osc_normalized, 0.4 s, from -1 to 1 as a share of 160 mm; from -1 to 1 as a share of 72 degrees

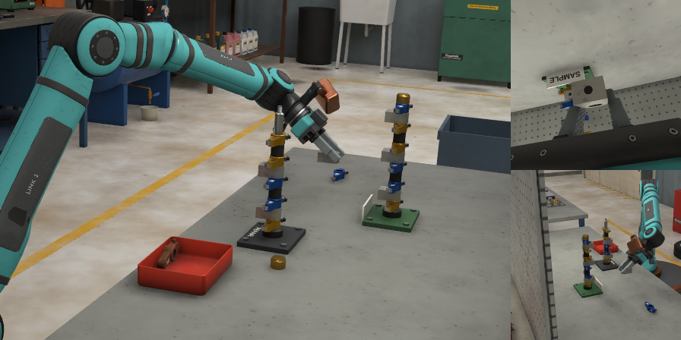R 364 866 117, 73 23 -64, -29 96 1, 32. Camera 1331 -882 615, -55 79 -26, 81 58 5

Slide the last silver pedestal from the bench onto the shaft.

[0.082, -0.449, 0.336, 0.000, 0.000, 0.000, 1.00]
